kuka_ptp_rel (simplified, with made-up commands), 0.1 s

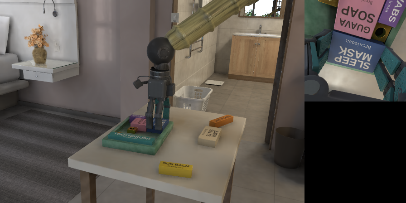R joints 129 19 30 90 -44 -55 28, 824 -158 40, 0 0 -100, 13 -99 0, 82. Torso joints 511. Camera 465 686 394, 39 -87 -30, -91 -42 3

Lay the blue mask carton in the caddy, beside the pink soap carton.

PTP_REL {A1 0.01, A2 0.02, A3 0.02, A4 0.07, A5 0.03, A6 0.03, A7 0.01}
GRIP(96.8)
